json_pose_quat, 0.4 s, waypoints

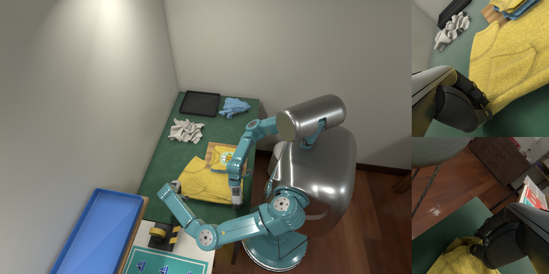R 269 135 40, 0 -1 -100, -38 92 -1, 0, tips 16 44 121, 22 56 125, 4 53 124. L 574 217 43, -5 10 -99, -44 89 11, 0, tips 17 -41 123, 22 -56 125, 6 -54 125. Base. Camera 164 594 1195, 30 -54 -78, -90 -43 -5
{"right": {"position": [0.269, 0.135, 0.040], "rotation": [0.001, -0.194, 0.981, -0.003], "gripper": 0.000, "thumb": [0.016, 0.044, 0.121], "index": [0.022, 0.056, 0.125], "middle": [0.004, 0.053, 0.124]}, "left": {"position": [0.574, 0.217, 0.043], "rotation": [0.014, 0.226, -0.972, -0.055], "gripper": 0.000, "thumb": [0.017, -0.041, 0.123], "index": [0.022, -0.056, 0.125], "middle": [0.006, -0.054, 0.125]}, "base": [0.000, 0.000, 0.000]}

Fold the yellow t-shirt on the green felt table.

{"right": {"position": [0.257, 0.166, 0.039], "rotation": [0.002, -0.193, 0.981, -0.004], "thumb": [0.020, 0.070, 0.107], "index": [0.019, 0.034, 0.114], "middle": [0.004, 0.045, 0.119]}, "left": {"position": [0.563, 0.249, 0.042], "rotation": [0.024, 0.218, -0.971, -0.098], "thumb": [0.020, -0.071, 0.107], "index": [0.019, -0.033, 0.114], "middle": [0.005, -0.044, 0.119]}}
